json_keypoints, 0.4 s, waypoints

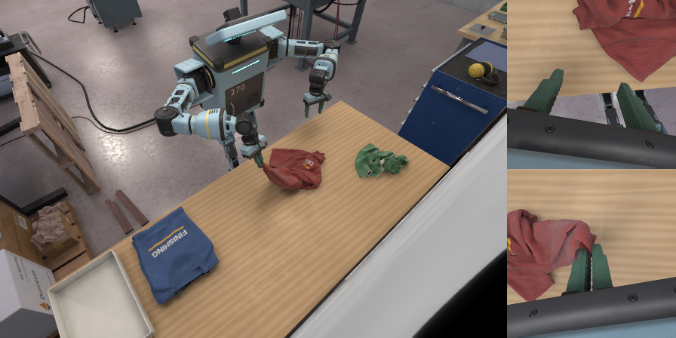R 530 -263 318, 39 7 -92, 17 -99 0, 5. L 418 200 272, 10 -4 -99, -31 -95 1, 70. Base. Camera 1066 -708 1207, -48 36 -80, 63 77 -3
{"right": {"points": [483.0, -271.2, 427.9, 527.9, -251.3, 317.8, 532.2, -275.5, 317.9]}, "left": {"points": [406.3, 205.3, 391.5, 404.4, 157.6, 272.6, 432.2, 243.2, 271.9]}, "base": [0.0, 0.0, 0.000]}

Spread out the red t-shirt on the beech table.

{"right": {"points": [470.0, -237.2, 495.3, 531.5, -215.8, 394.0, 535.0, -235.5, 394.0]}, "left": {"points": [387.8, 246.1, 390.3, 384.3, 198.0, 271.6, 425.7, 277.9, 272.1]}, "base": [0.0, 0.2, 0.000]}
